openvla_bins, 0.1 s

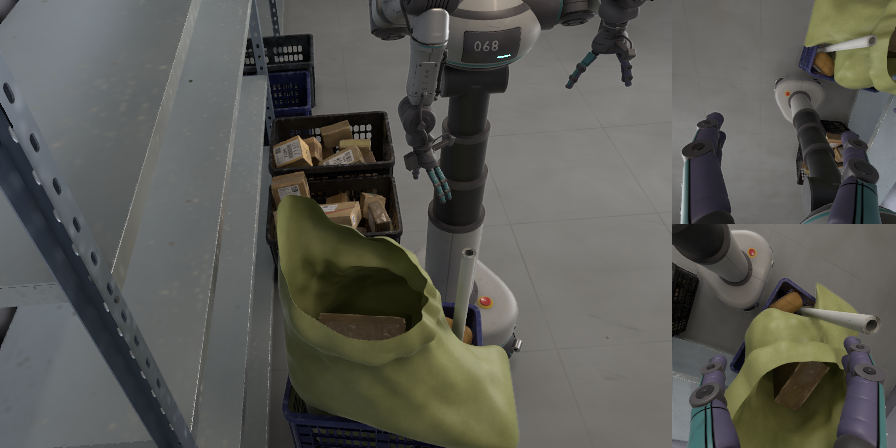R 190 -77 1192, 25 71 66, 50 49 -72, 83, tips 0 -50 96, 8 49 97, -8 49 97. L 460 -250 1031, 6 71 70, -100 8 1, 83, tips 0 50 96, 8 -49 97, -8 -49 97. Camera 1718, -6 -71 -70

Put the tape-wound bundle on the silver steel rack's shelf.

135 133 132 133 137 138 255 128 128 128 128 128 128 128 128 128 128 128 128 128 128 128 255 128 128 128 128 128 128 128 128 128
